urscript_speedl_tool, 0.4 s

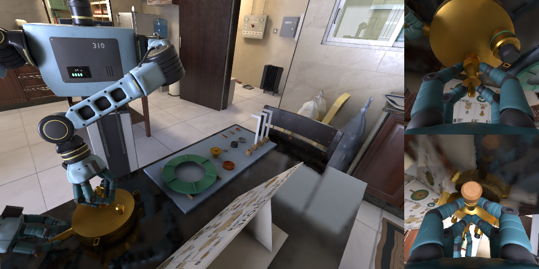R -350 484 281, 69 63 36, -66 34 67, 14, tips 18 -16 130, 19 15 130, -19 5 131, -19 -5 131. L -248 428 348, 34 93 -15, 41 0 91, 20, tips 19 18 130, 19 -18 130, -19 -3 129, -19 7 129. Base. Camera 1302, 3 51 86, 100 -5 0

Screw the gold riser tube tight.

speedl(in_tool([0.000, 0.000, 0.000, 0.00, 0.00, 0.00]), a=5) # right
rq_move(255) # right
set_thumb([0.000, 0.000, 0.000]) # right
set_index([0.000, 0.000, 0.000]) # right
set_middle([0.000, 0.000, 0.000]) # right
set_ring([0.000, 0.000, 0.000]) # right
speedl(in_tool([0.000, -0.008, 0.000, 0.22, 0.00, 0.55]), a=5) # left
rq_move(243) # left
set_thumb([0.000, 0.000, 0.000]) # left
set_index([0.000, 0.000, 0.000]) # left
set_middle([0.000, 0.000, 0.000]) # left
set_ring([0.000, 0.000, 0.000]) # left
set_base([0.000, 0.000, 0.000])
